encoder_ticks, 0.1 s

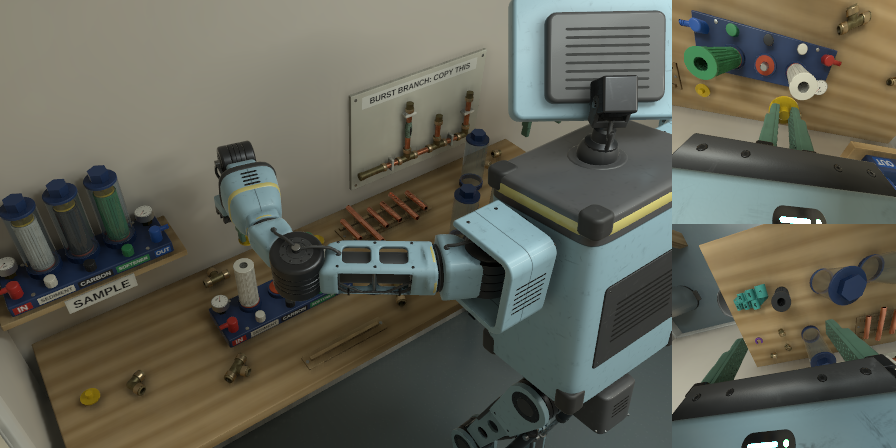R joints 108 65 -87 112 -82 98 -131, 402 -331 270, 0 1 -100, 0 100 1, 110. L joints 98 63 -81 74 86 -97 11, 496 506 231, 0 2 -100, 0 100 2, 14. Torso joints 510. Base. Camera -504 876 1190, 64 -39 -67, -54 -84 -2
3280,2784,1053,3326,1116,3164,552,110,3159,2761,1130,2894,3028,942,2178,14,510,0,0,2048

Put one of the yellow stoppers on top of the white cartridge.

3280,2783,1053,3324,1115,3164,551,110,3170,2802,1125,2906,3033,934,2148,0,510,0,0,2048
